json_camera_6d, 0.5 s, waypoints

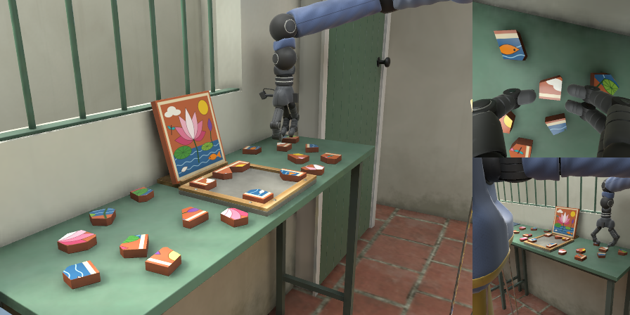R 161 -69 1438, 1 96 28, 46 -26 85, 51, tips 0 -37 161, 15 36 162, -15 36 162. Base. Camera 1189, -2 -96 -28
{"arm": {"position": [0.161, -0.069, 1.438], "rotation": [-0.889, -0.117, 0.443, 0.458, -0.258, 0.851], "gripper": 0.051, "thumb": [0.000, -0.037, 0.161], "index": [0.015, 0.036, 0.162], "middle": [-0.015, 0.036, 0.162]}, "base": [0.000, 0.000, 0.000]}

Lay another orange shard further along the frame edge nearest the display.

{"arm": {"position": [0.160, -0.045, 1.442], "rotation": [-0.889, -0.121, 0.442, 0.458, -0.251, 0.853], "gripper": 0.051, "thumb": [0.000, -0.037, 0.161], "index": [0.015, 0.036, 0.162], "middle": [-0.015, 0.036, 0.162]}, "base": [0.000, 0.000, 0.000]}
